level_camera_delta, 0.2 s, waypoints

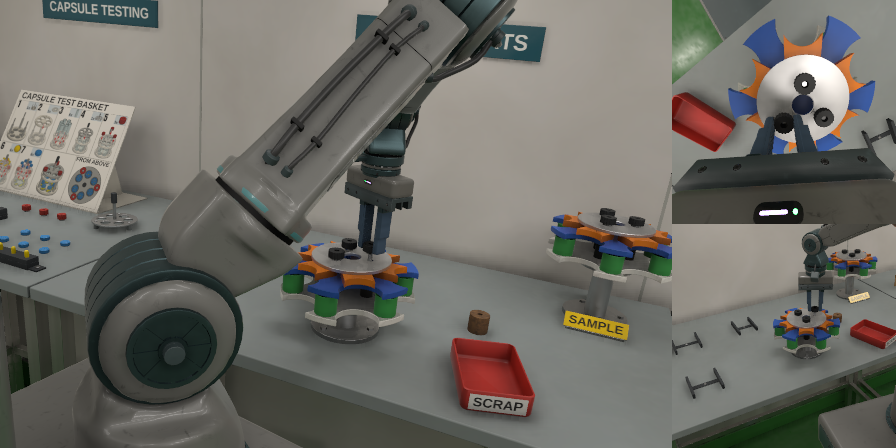R 85 312 893, -1 100 1, -63 -1 77, 25. Base. Camera 476, 3 30 95, 100 -8 0

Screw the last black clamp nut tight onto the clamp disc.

R500509500500501500475 B500500500
